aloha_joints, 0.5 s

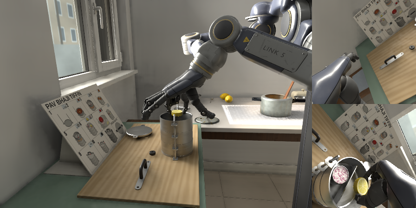R joints 9 83 -106 104 44 -97 94, 432 -27 173, 1 -28 -96, 100 0 0, 26, tips 15 19 124, 14 73 125, 6 45 62, -10 43 56, -22 42 51. L joints 89 60 -81 128 51 -82 30, 399 291 243, 0 -1 -100, -100 0 0, 96, tips 16 37 106, 21 -130 107, 4 -130 108, -12 -131 104, -30 -123 86. Torso joints 633. Base. Camera 354 830 429, 18 -95 -25, -98 -18 -5
[1.549, 1.051, -1.419, 2.240, 0.892, -1.430, 0.527, 1.00, 0.016, 0.037, 0.106, 0.021, -0.130, 0.107, 0.004, -0.130, 0.108, -0.012, -0.131, 0.104, -0.030, -0.123, 0.086, 0.150, 1.449, -1.842, 1.810, 0.767, -1.684, 1.641, 0.27, 0.015, 0.019, 0.124, 0.014, 0.073, 0.125, 0.006, 0.045, 0.062, -0.010, 0.043, 0.056, -0.022, 0.042, 0.051, 0.633, 0.000, 0.000, 0.000]

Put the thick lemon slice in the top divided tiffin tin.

[1.554, 1.046, -1.428, 2.239, 0.884, -1.425, 0.525, 1.00, 0.015, 0.037, 0.106, 0.021, -0.130, 0.107, 0.004, -0.131, 0.108, -0.012, -0.131, 0.104, -0.031, -0.125, 0.083, 0.144, 1.385, -1.925, 1.765, 0.695, -1.624, 1.679, 0.11, 0.015, 0.034, 0.121, 0.016, 0.058, 0.122, 0.006, 0.044, 0.063, -0.010, 0.043, 0.056, -0.022, 0.042, 0.051, 0.635, 0.000, 0.000, 0.000]
